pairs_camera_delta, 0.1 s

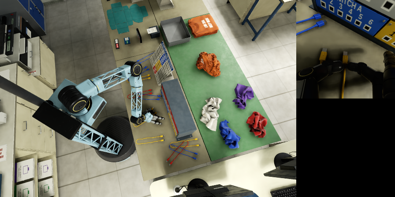R 69 158 1707, 63 -12 76, 65 61 -45, 7, tips 0 -17 158, 30 106 171, 0 13 159, -30 112 166. Camera 1659, -5 -37 -93

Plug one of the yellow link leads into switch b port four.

position x=-6 y=-4 z=-18 rotation rx=+0.6 ry=-0.4 rz=+0.1 grip=-7 thumb thumb_x=+0 thumb_y=+17 thumb_z=-10 index index_x=+0 index_y=-2 index_z=+1 middle middle_x=+0 middle_y=-25 middle_z=-16 ring ring_x=+0 ring_y=-8 ring_z=+5
